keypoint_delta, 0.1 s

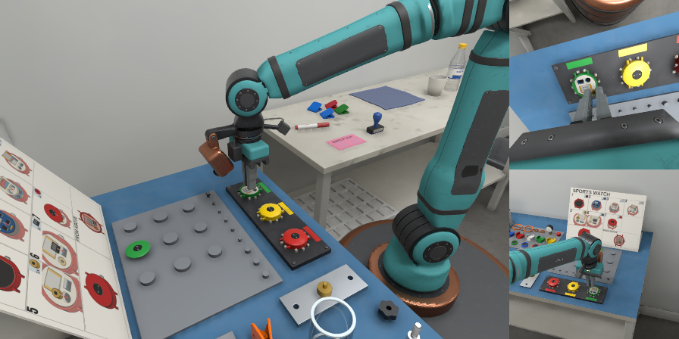R -25 446 656, 0 100 0, 48 0 -88, 9. Camera 1302, -2 53 85, 100 3 0

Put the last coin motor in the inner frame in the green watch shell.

R510514514503500498498500506
